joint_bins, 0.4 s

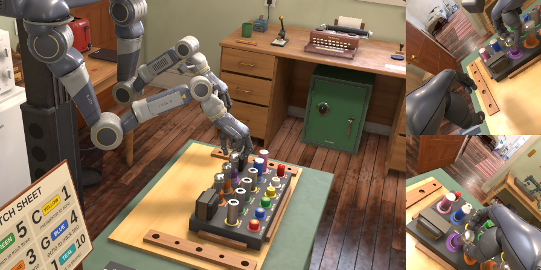R joints -24 31 -8 80 -9 -77 24, 528 21 995, 1 2 -100, 99 13 1, 36, tips 15 21 124, 24 72 126, 6 72 125, -10 42 57, -22 41 52. L joints -3 2 4 125 0 -91 -1, 389 199 1031, 1 0 -100, -100 0 -1, 47, tips 15 -15 124, 23 -78 125, 6 -78 125, -10 -40 66, -21 -39 59. Torso joints 710. Base. Camera 894 -1287 1754, -30 83 -46, 93 37 6

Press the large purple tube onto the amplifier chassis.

143 120 135 178 133 88 107 126 128 127 128 128 130 128 128 130 128 128 128 132 129 127 131 130 127 130 126 130 130 125 126 128 128 128 128 128 128 128 128 128 128 128 128 128 128 128 128 128 128 128
